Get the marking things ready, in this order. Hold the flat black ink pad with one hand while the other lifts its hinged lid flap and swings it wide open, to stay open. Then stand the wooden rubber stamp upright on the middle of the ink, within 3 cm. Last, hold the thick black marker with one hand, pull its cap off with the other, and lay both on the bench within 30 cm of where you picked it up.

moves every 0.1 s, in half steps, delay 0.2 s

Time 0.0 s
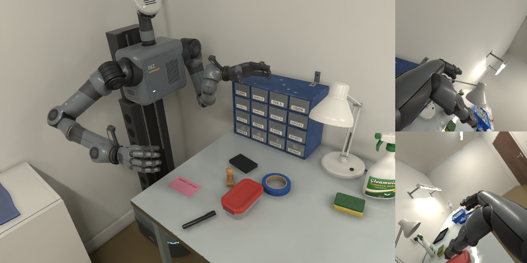C531 R450641451598511514517471406096t517487622i529606624m506607625r482607621e337642531 L544612528535505407408522466096t517513622i529394624m506393625r482393621e492677627

hold
Lm500502500
Lm500519499r501511502
Lm500544486r504542495
Li500501500m500555464r505563468
Lm500542457r504552450
Lm500519469r501525456
Lr500505478
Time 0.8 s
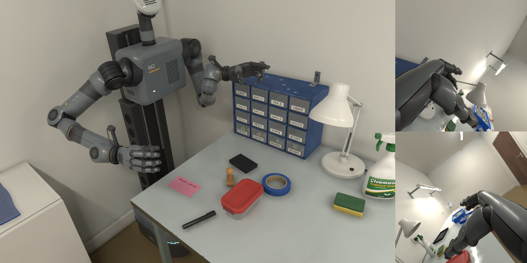C531 R450641451598511514517471406096t517487622i529606624m506607625r482607621e337642531 L544612528535505407408522466073t517513622i529395624m506451592r487456593e492677627

Lm500502493r500501493
Lm500500495r500499495
hold
L499504497504500499500
L498508493510502497500
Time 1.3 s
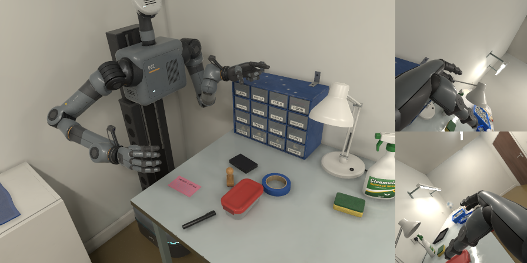C531 R450641451598511514517471406096t517487622i529606624m506607625r482607621e337642531 L544612528535505407408522466071t517513622i529395624m506456576r487460568e492677627

L500514487517504495500e506498500
L500522483523506493500e505498498
L496528480529508491500e509498499
L493534477536510489500e513498500
L492538474541512487500e513496498
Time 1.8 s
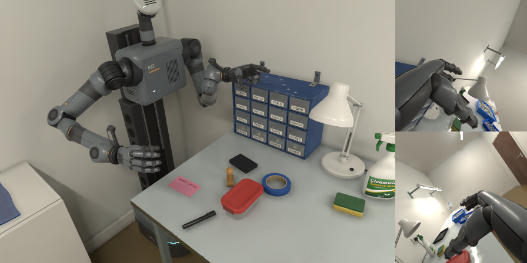C531 R450641451598511514517471406096t517487622i529606624m506607625r482607621e337642531 L543616525533518407408530473071t517513622i529395624m506456575r487460567e493677626

L491544471546516484500e516496497
L488548473549518481500e520494498
L486552472552522478500e522494499
L484556473555526475500e522494499
L483560477559530472500e522492497
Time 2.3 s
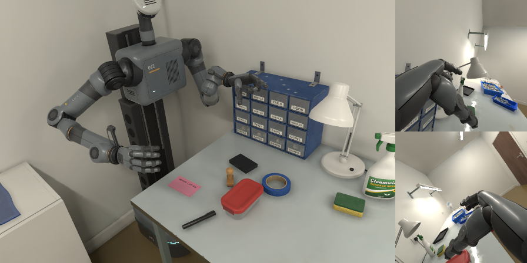C531 R450641451598511514517471406096t517487622i529606624m506607625r482607621e337642531 L540629518525550417413549503071t517513622i529395624m506456575r487460567e497676626

L480560478557534469500e522492497
L479560482558538467500e522492497
L477560486557542465500e524490498
L476558490554546462500e524490498
L477556492552548461500e524490498
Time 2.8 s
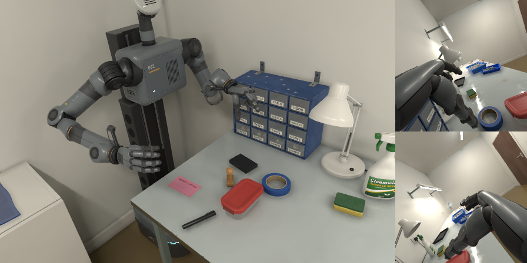C531 R450641451598511514517471406096t517487622i529606624m506607625r482607621e337642531 L535647513523581446439555556071t517513622i529395624m506456575r487460567e503674626

L479554495549550462500e522490497
L480550497545550463500e522490497
L481546500540552465500e522490499
L482540502535552466500e520490498
L484534503532552469500e520490498
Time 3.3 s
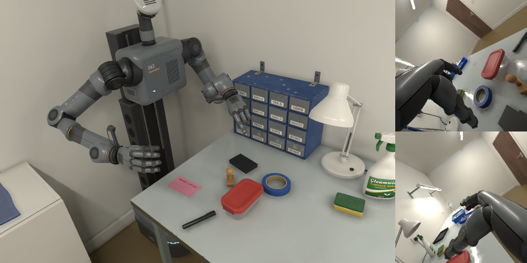C531 R450641451598511514517471406096t517487622i529606624m506607625r482607621e337642531 L529662512536589472492533594071t517513622i529395624m506456575r487460567e510671625

L484532503527550471500e518492498
L487528502524546474500e516492497
L489524502519542477500e513492498
L489520502515538480500e511492500
L490516503512532483500e511494500
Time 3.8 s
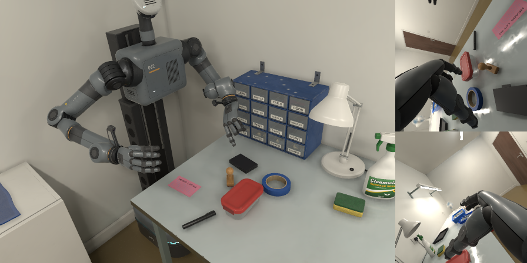C531 R450641451598511514517471406096t517487622i529606624m506607625r482607621e337642531 L525671513548584475542503591071t517513622i529395624m506456575r487460567e515669624

L493512502508526488500e509494499
L496508501507518492500e507496498
L497504501504512495500e503498497
L497502501503506499500
hold
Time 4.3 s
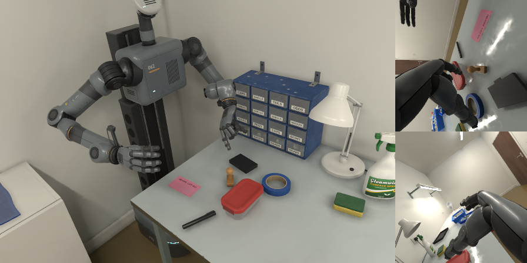C531 R450641451598511514517471406096t517487622i529606624m506607625r482607621e337642531 L523674513552580470563488577071t517513622i529395624m506456575r487460567e517667624

L500500500500500500500
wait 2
Le489506496
Le466520488
Le447528482
Le440528479
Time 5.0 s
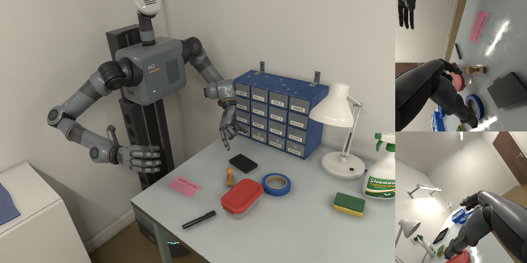C531 R450641451598511514517471406096t517487622i529606624m506607625r482607621e337642531 L523674513552580469564488576071t517513622i529395624m506456575r487460567e516668624

Le440524477
hold
Le486506493
hold
hold
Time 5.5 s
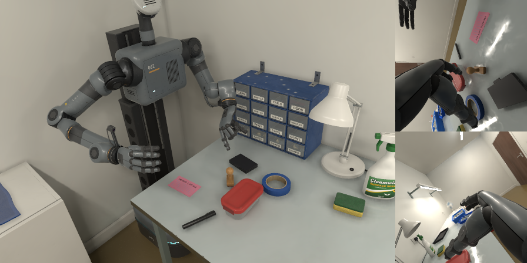C531 R450641451598511514517471406096t517487622i529606624m506607625r482607621e337642531 L523674513552580469564488576071t517513622i529395624m506456575r487460567e503674619

R512506515493496502500t500501500i500499500m500499500r500499500 L501500503499500502500t500499500i500503501
R525512532486492504500t500506502i499494501m500493500r501493500 L501502504499502504500t500495501i499506501
R537518547482488504500t500511502i499489501m500488500r501488500 L500504506495504507500t500494502
R545524554477486507500t500515501i499486501m500488500r501489500 L499506508495504509500t500494502i499507502r500500499
R551528560472484507500t500513500i499488500m500488500r501489500 L499508510495504509500t500489503i499511502m500500497r500500497
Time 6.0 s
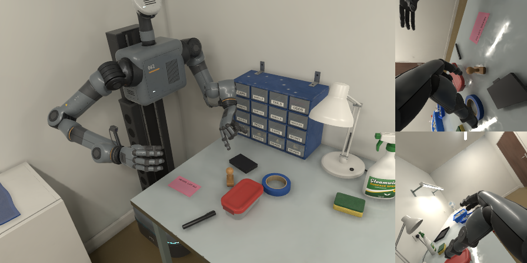C531 R453643455598513516520466408096t517489622i529603624m506605625r482604621e338643531 L523675513550581469564489576068t517512622i529398624m506456575r487460567e502674620

R555530561470482507500t500509499i499488500m500488500r501488500 L499508510495504507500t500499500i500499500m500501500r500500499
R555532561470480508500t500510500i499489500m500488500r501488500 L499510510495504507500m500500501r500500501
R554534559470480508500t500513500i499488500m500488500r501488500 L501512509494502506500i501494499
R552536556470480508500t500513500i499488500m500488500r501488500 L501512509494502506500
R551536554470482508500t500510500i500495500m500489500r501489500 L499514510494502504500
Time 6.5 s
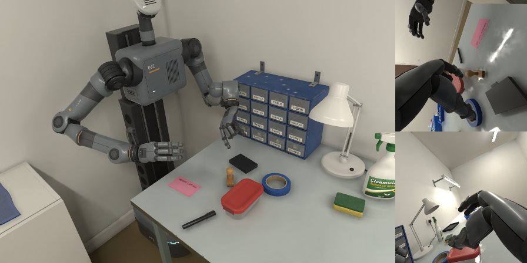C531 R467651471593525526536446424061t517507623i527583625m506585625r484585621e342647527 L522677516543583463568498574058t517504624i528403625m506457574r487460566e500675624

R550538551470482508500t500503500i499495500m500495500r500495500 L500516511495500502500
R551536549470480507500t500502500i500497500m500497500r500497500 L500518511495498502500
R549538547470480507500t500503500 L500518511495498502500
R551540543471480509500t500508499i500495499m500497499 L500520511493498502500
R549542541471480509500t500501500i500499500m500499500 L500520513494498500500
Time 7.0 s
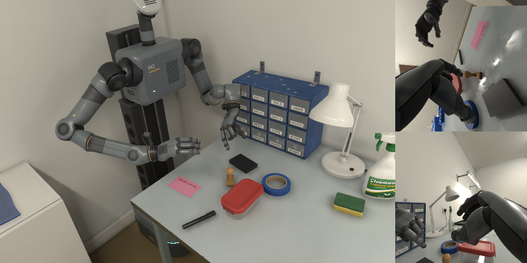C531 R481661486586540532551431450036t517520624i526572625m506572625r485572621e349651519 L522681518540582458568504573061t517506624i528401625m506456575r487460567e497676630

R548542540470480508500t499500500 L500522513494498498500
R546544537470480508500t500498500 L500524511494496498500
R548544534472480507500i500501500 L500526511493496495500e469502523
R546546531472478507500 L500526511493496495500
R545546530470478507500 L502526513494494494500
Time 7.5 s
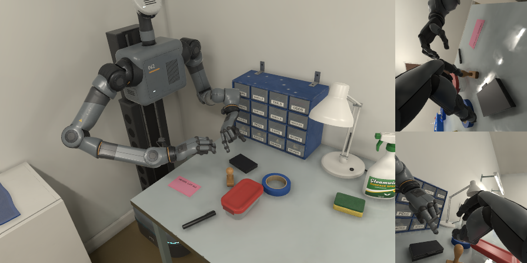C531 R496675498575557534564425484031t517523623i526570625m506571625r485571621e362653504 L523687521541579454566509575061t517506624i528401625m506456575r487460567e490677638

R545546528470480507500 L502528513494492494500
R544546526472480507500 L500530513494494494500
R537542521475482506500e553502474 L500528511494494494500
R532536518479484505500 L501524509494494492500
R523528512483488505500 L500518506496496494500
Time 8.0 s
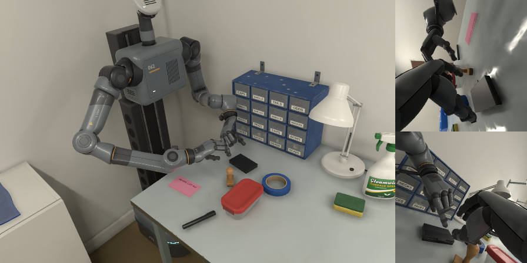C531 R507687506566569531568428515031t517523623i526570625m506571625r485571621e375653495 L523694524547574452562510578061t517506624i528401625m506456575r487460567e484677643

R516520508489492502500 L501512504497496497500
L501506503
R502502501
hold
R500500500
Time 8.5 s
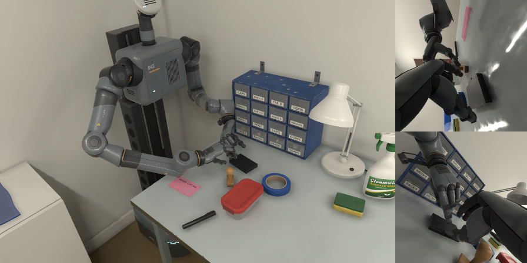C531 R512694509561575527568433531031t517523623i526570625m506571625r485571621e384654492 L524698526553570452559510580061t517506624i528401625m506456575r487460567e479676646

L501502498
L505510493
L509520486
L508526488
L506528496
L502524501
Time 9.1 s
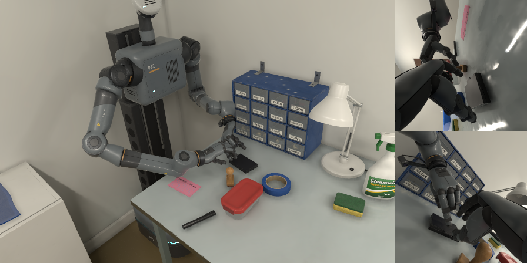C531 R512694509561575527568434530031t517523623i526570625m506571625r485571621e384654492 L524701524553570452559510580061t517506624i528401625m506456575r487460567e480676645

L500516500500498500500
L500508500
L500504500
hold
hold
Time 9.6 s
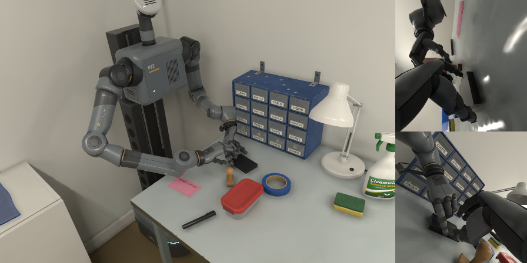C531 R512694509561575527568434530031t517523623i526570625m506571625r485571621e384654492 L525706524553570452559510580061t517506624i528401625m506456575r487460567e480676645

hold
L500504500
L500508500
L500508500
L500508500e494502498
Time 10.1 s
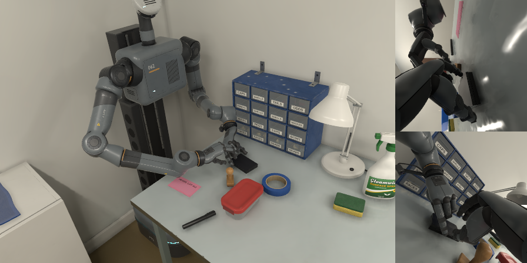C531 R512694509561575527568433530031t517523623i526570625m506571625r485571621e384654492 L525707524553570453559510580061t517506624i528401625m506456575r487460567e480676645

L500510500e494502498
L500510500501502498500e498500499
L498508499
L498508499500500500500
L499510502
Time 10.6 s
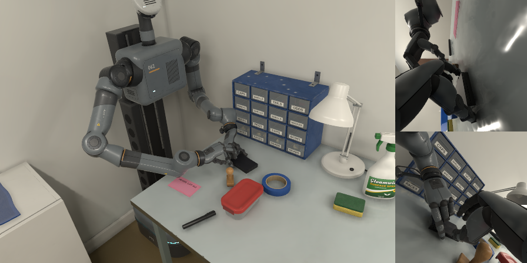C531 R512694509561575527568434530031t517523623i526570625m506571625r485571621e383654492 L525709524553570452560509580061t517506624i528401625m506456575r487460567e479677644

L500500500
hold
hold
Lt502500501
hold
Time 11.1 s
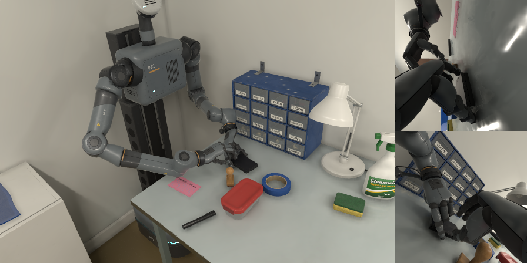C531 R512694509561575527568434530031t517523623i526570625m506571625r485571621e384654492 L525709523553570452559509580061t516507623i528401625m506456575r487460567e479677644

hold
Li500502500
Lt500490502i499512502m500500498r500500498
Lt501473503i498528501m500500497r500500497
Lt502454499i496545495
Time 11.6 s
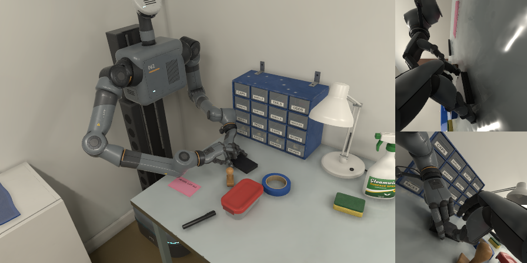C531 R512694509561575527568433530031t517523623i526570625m506571625r485571621e383654492 L525709523553570452559509580059t516505624i528404626m506456575r487460566e479677644

L501502503t503455496i496544492m500500497r500500497
Lt505460495i496544490m500500497r500500497
Li496545490m500500497r500500497
Lm500500497r500500497
Lt507462495m500500497r500500497
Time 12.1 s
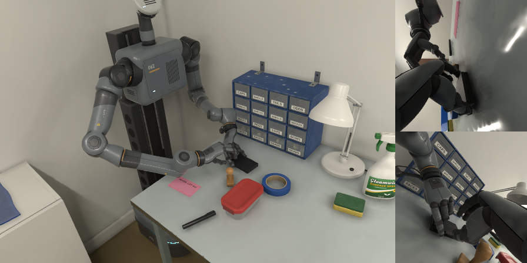C531 R512694509561575527568434530031t517523623i526570625m506571625r485571621e383654492 L525709524553570452559510580042t513492626i527411627m506456570r487460562e479676645

hold
Lm500500497r500499498
L500498500
R502504501 L497494501500502500500
R504514499500504500500 L489492500t507461495m500499498r500499499
R504522499499508502500 L483494500500504500500
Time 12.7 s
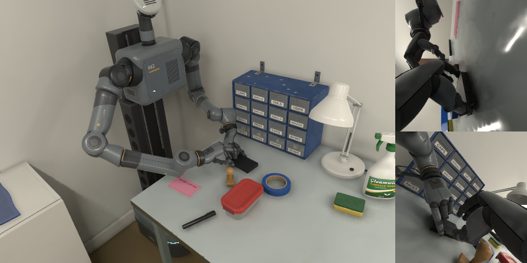C531 R512694509561575527568433530031t517523623i526570625m506571625r485571621e384654492 L525709524553570452559510580042t514493626i527412627m506456566r487459558e479676645

R506528500499508502500 L478496501500506500500
R509530499500508500500 L480498504500506500500
R508524501 L487502502500504500500
R506516502 L494504500
R503512503 L498504499
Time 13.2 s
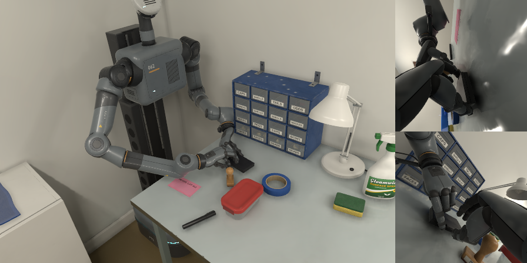C531 R514701508562575524570434526031t517523623i526570625m506571625r485571621e385659497 L520708524551570450563510577043t514493626i527412627m506455564r487458557e479676647

R501508503
Lt507461495r500499499
L499500502
R500500500
hold
